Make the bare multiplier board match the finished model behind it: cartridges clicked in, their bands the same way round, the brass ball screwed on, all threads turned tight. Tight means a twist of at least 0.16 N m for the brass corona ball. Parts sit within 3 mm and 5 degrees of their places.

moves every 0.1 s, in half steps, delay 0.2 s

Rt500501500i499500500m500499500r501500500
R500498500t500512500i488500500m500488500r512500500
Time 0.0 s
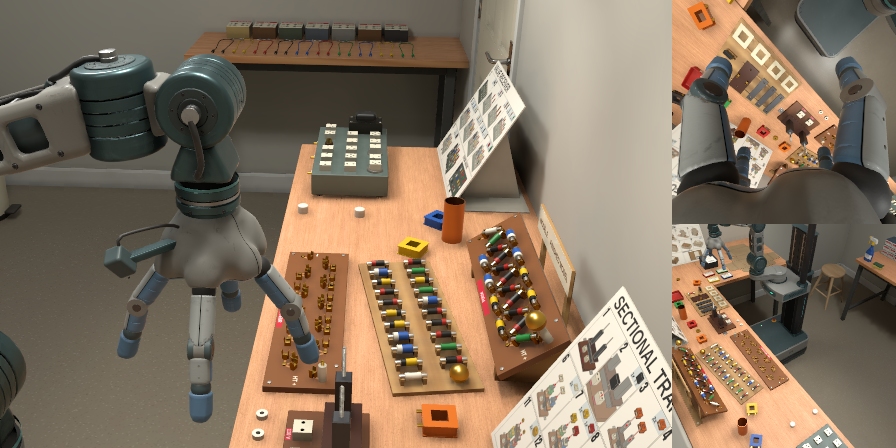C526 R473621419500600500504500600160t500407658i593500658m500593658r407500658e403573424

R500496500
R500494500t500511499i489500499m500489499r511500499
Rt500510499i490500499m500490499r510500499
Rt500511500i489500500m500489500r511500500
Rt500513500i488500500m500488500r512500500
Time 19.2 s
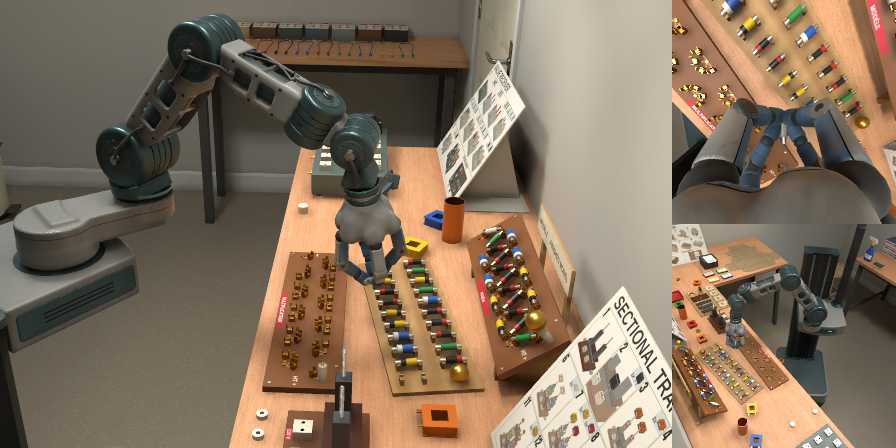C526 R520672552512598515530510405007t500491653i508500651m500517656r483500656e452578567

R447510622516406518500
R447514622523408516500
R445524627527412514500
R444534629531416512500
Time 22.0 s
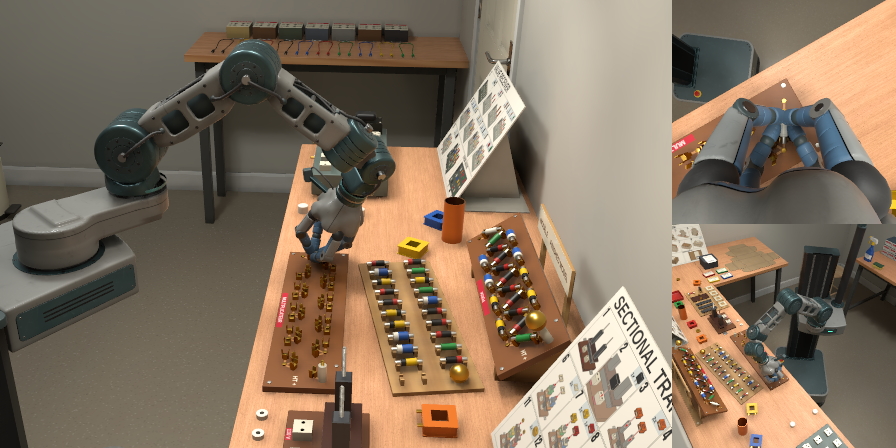C526 R494693611458587527590535527007t500491653i508500651m500517656r483500656e467594586

Rt500498500i502500500m500502500r498500500
R500498500t500496500i504500500m500504500r496500500
R503484500497500495500t500497500
R505470497495498491500
R501474498r499500499
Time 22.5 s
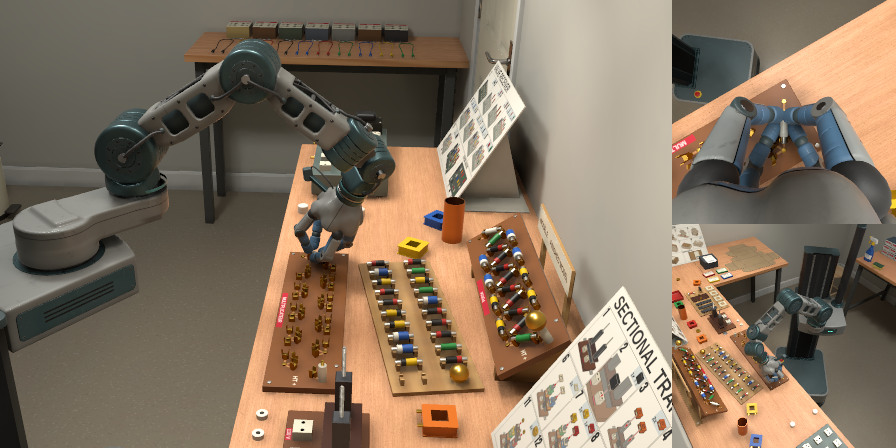C526 R494693611458587527590535526014t500487653i511500652m500520657r480500657e467593586

R501490498498500499500t500495502i505500503m500501500r499500500
Rt500493503i508500504m500502500r498500500
Rt500498504i504500505m500496501r504500501
Rt500507503i496500504m500490501r510500501
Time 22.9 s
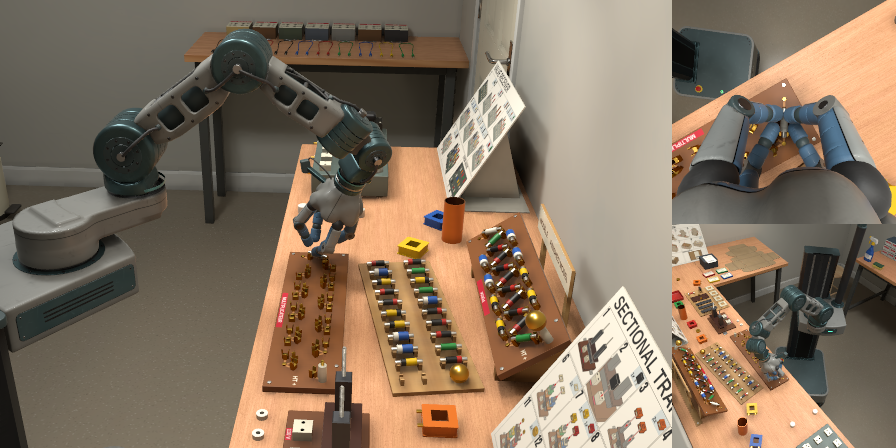C526 R495689610462589524591532526018t500485654i513500652m500522657r478500656e464589588

hold
Rt500503499i496500499m500495498r505500498
Rt500512494i483500491m500483491r517500491
Rt500501500i498500500m500498500r502500500
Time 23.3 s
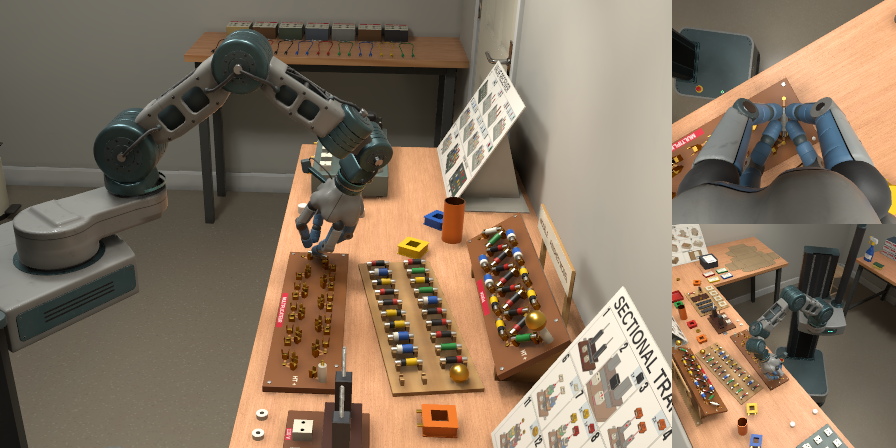C526 R495689610462589524591532526010t500486658i514500658m500515658r485500658e464589588

Rt500500501
hold
hold
R499506502
R499512502
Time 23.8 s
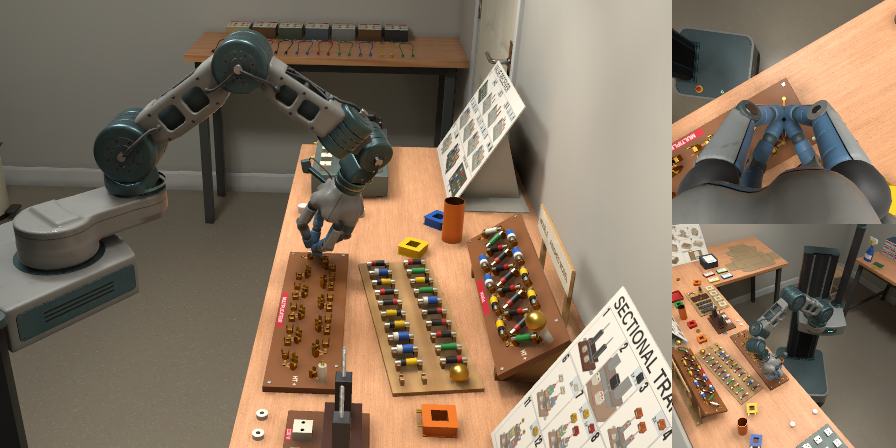C526 R495689610462589524591532526006t500488658i512500658m500513658r487500658e464589588

R499516502
R499518502
R499524502
R499526502
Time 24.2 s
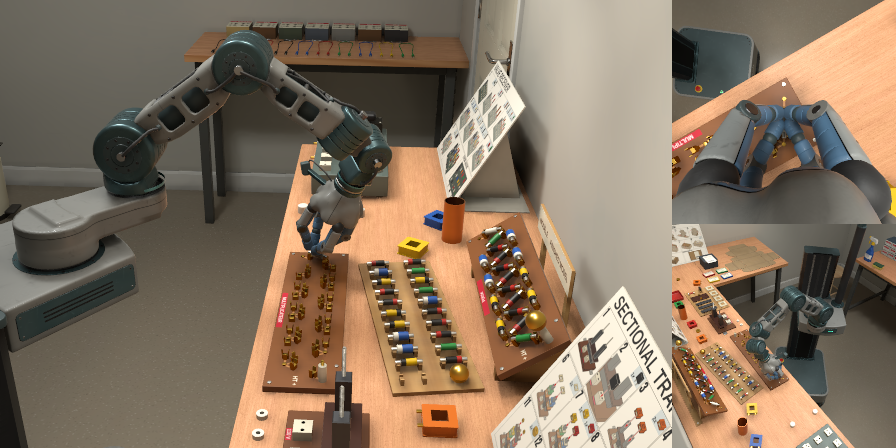C526 R495690610462589524591532526006t500488658i512500658m500513658r488500657e464590588

Rm500498500r501500501
hold
hold
R499508502m500497499
R499488502499504502500t500495499i505500499m500504499r494500501
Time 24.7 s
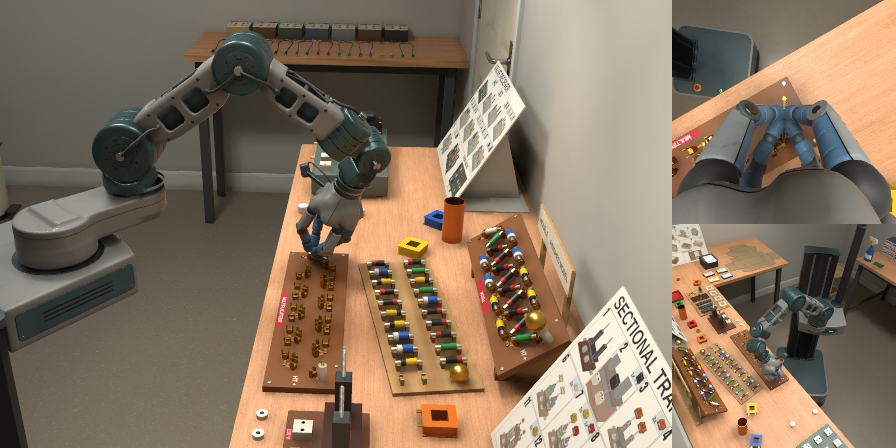C526 R495691610462589524591531527006t500488658i512500658m500513658r488500657e464590588

R508452496493516499500t500488500i512500500m500512499r486500501
R520420488484534495500t500489500i511500500r488500500
R545424472476558491500i508500500m500508500
R568446462472576490500t500498500r498500499
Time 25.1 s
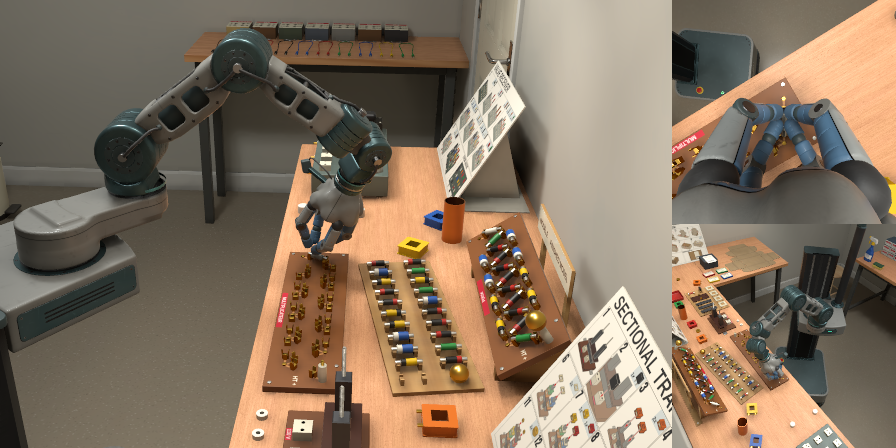C526 R496687610463590524592532521014t500483657i516500657m500516657r483500658e462588588

R576466455475586490500e484492495
R572480457479588488500
R569490461481590485500
R569496461487590484500
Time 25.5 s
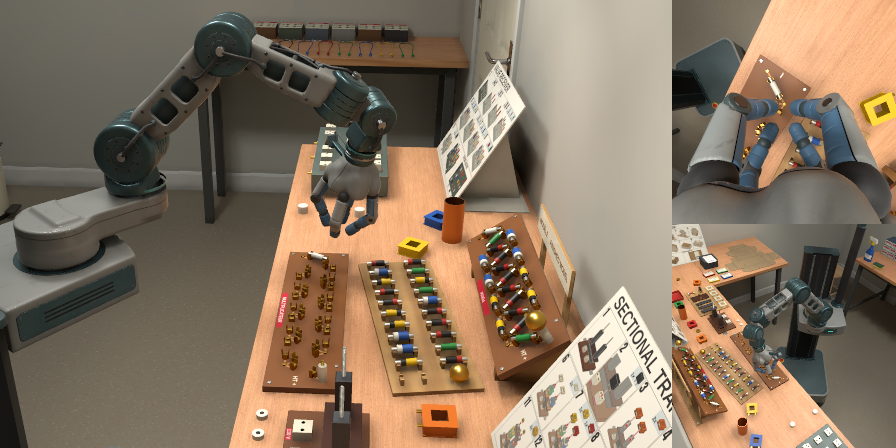C526 R509674602481596521591525467029t500476658i524500658m500524657r476500657e457582587

R567500461492590484500
R567502461496592482500
R567506461501592480500
R569512461507590478500
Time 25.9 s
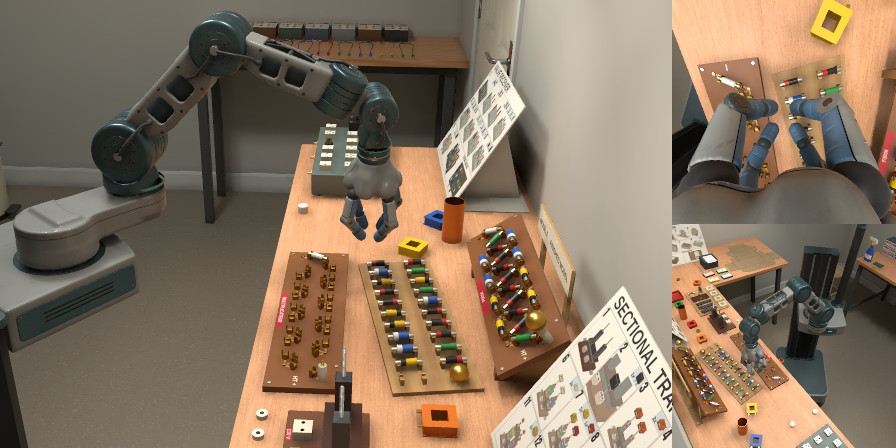C526 R524673594504599516552512415029t500476658i524500657m500524657r476500657e455581586

R571522459513588477500
R571532459516586477500
R561550464519578476500
R549562473519566479500
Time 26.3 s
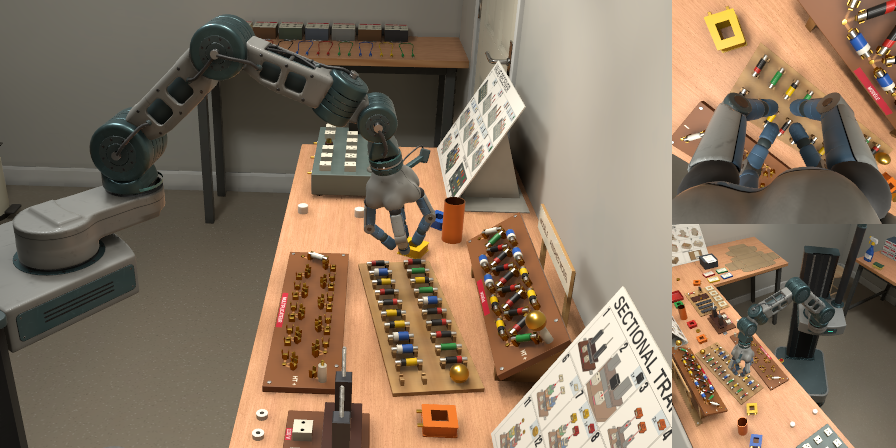C526 R539675585527596510489514402029t500476658i524500657m500524657r476500657e457583585

R529558482514544486500
R512544494509526489500
R500524500
R499508502501502498500
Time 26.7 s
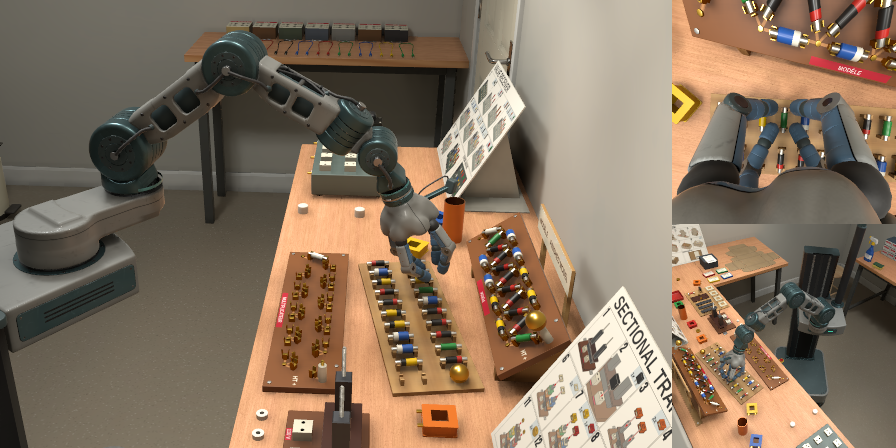C526 R550686578543590505448529420029t500476658i524500658m500524657r476500657e461590583

hold
R500500500500500500500
R499502502
R502514501
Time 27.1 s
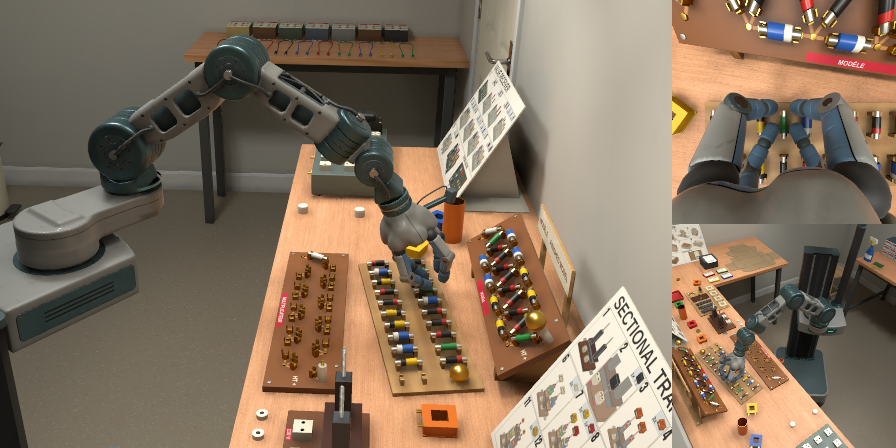C526 R551689578545589505445532423029t500476658i524500657m500524657r476500657e462591583

R503528500
R504530498
R501524498
R500514500
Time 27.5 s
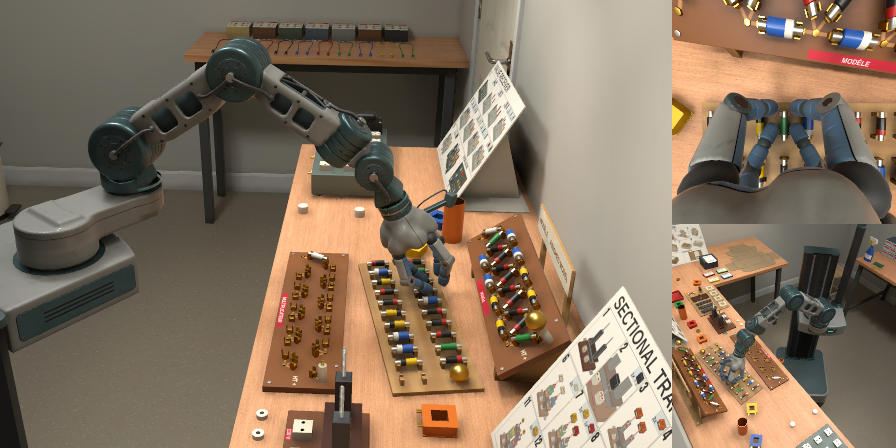C526 R551692578545589505445532423029t500476658i524500657m500524657r476500657e463592583

R499506502
Rm500501501r499500501
Rt500505500i495500500m500497501r503500501
Rr503500501
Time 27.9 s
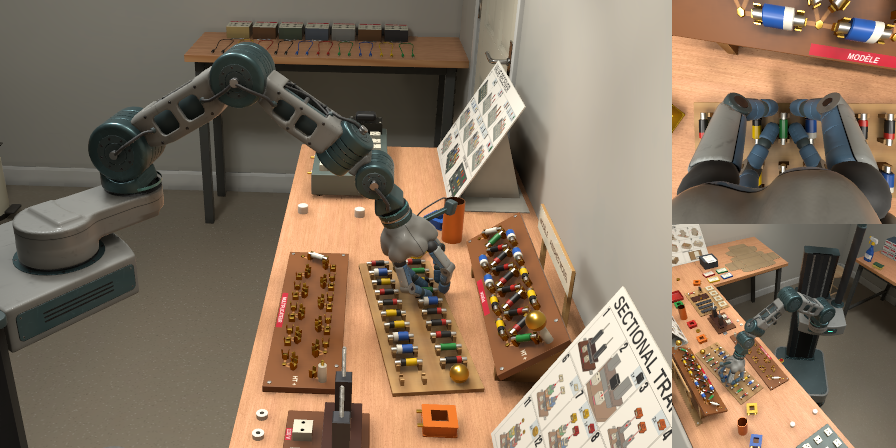C526 R551695578545589505445532423028t500476658i524500657m500523657r477500657e464594583

Rt500505500i495500500m500496501r504500501
R500504500t500506500i495500500m500501500r499500500
Rt500501499i499500499m500499499r501500499
Rt500506496i491500495m500490495r510500495
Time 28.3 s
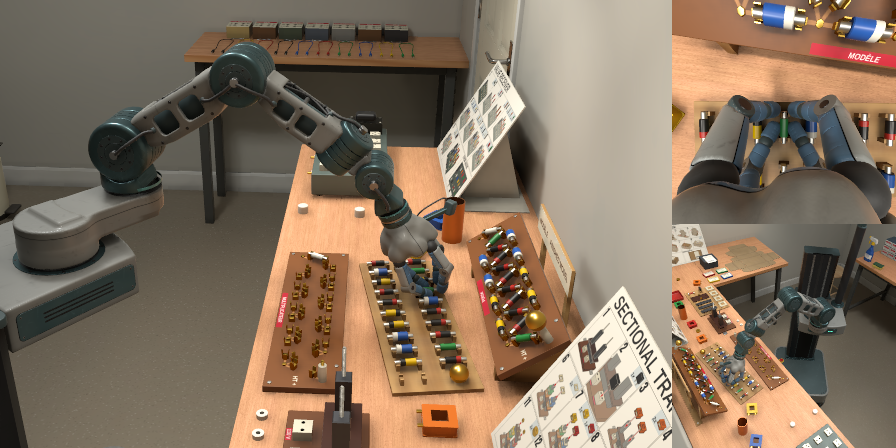C526 R551695578545589505445532423020t500481658i520500658m500520657r480500657e464594583

Rt500512492i480500488m500478488r522500488
Rt500520488i470500480m500468479r533500479
Rt500516490i474500482m500467478r533500478
hold
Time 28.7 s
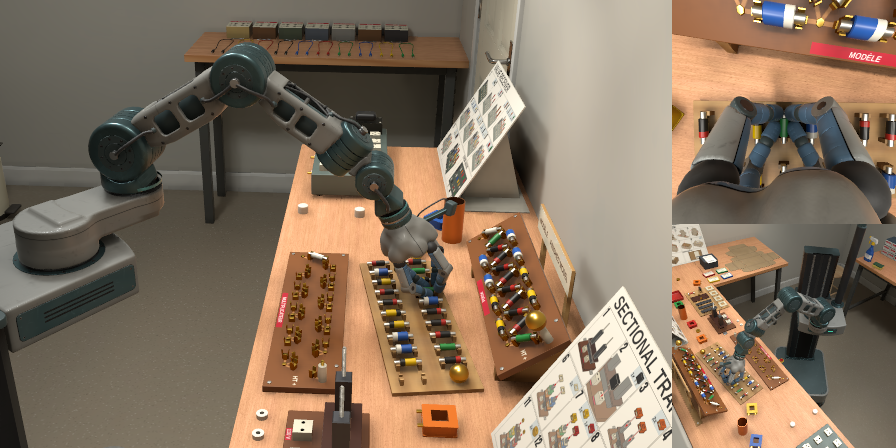C526 R551695578545589505445532423011t500488654i511500654m500518656r482500656e464594583

R500498500
R500490500
R500480500i478500484
R500468500
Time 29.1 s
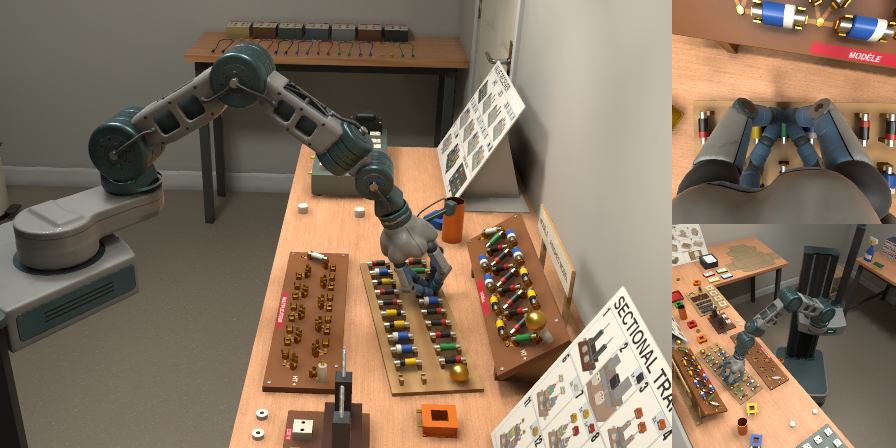C526 R551695578545589505445532423007t500490653i508500652m500517656r483500656e464594583

R500466500
R500476500
hold
hold
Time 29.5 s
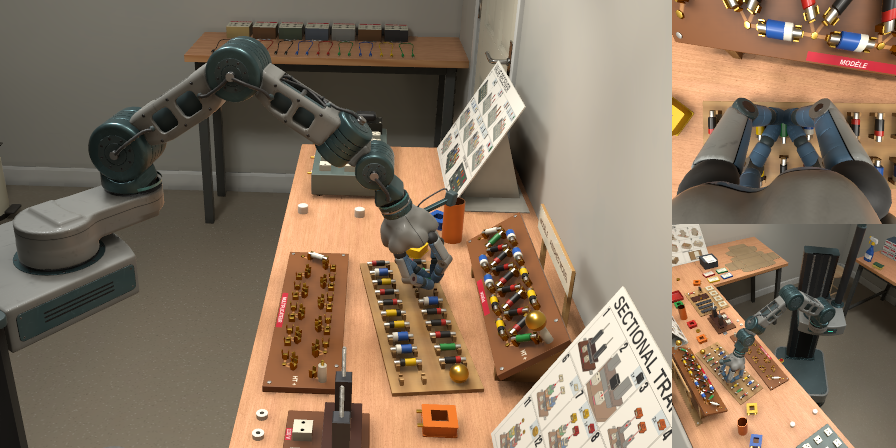C526 R551689578545589505445532423007t500490653i508500652m500517656r483500656e462591583

hold
R500486500
R495468503500498500500
R474444510499494502500
